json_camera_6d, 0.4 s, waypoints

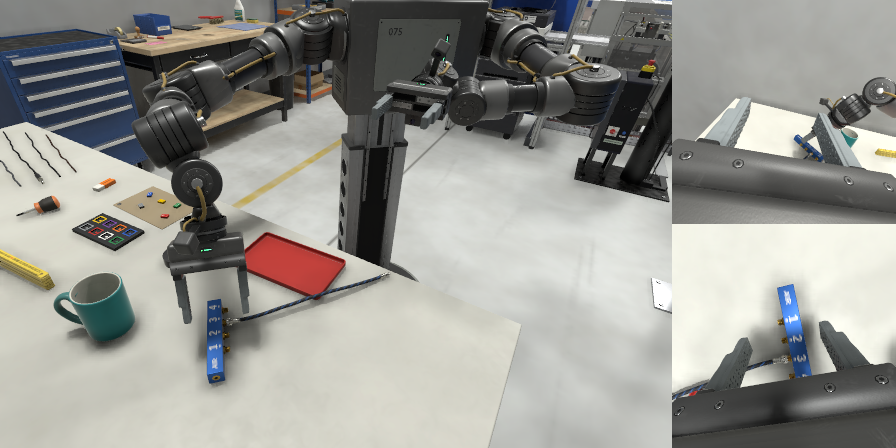R -195 140 621, 8 98 18, -96 12 -23, 80. L 108 -180 636, -46 53 -71, -89 -28 36, 75. Camera 560, 3 -82 -57
{"right": {"position": [-0.195, 0.140, 0.621], "rotation": [0.251, 0.158, -0.955, -0.965, 0.123, -0.233], "gripper": 0.080}, "left": {"position": [0.108, -0.180, 0.636], "rotation": [0.009, -0.799, -0.601, -0.890, -0.281, 0.360], "gripper": 0.075}}

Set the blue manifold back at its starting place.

{"right": {"position": [-0.192, 0.101, 0.630], "rotation": [0.254, 0.163, -0.953, -0.964, 0.124, -0.236], "gripper": 0.080}, "left": {"position": [0.109, -0.180, 0.636], "rotation": [0.009, -0.799, -0.602, -0.890, -0.281, 0.359], "gripper": 0.075}}
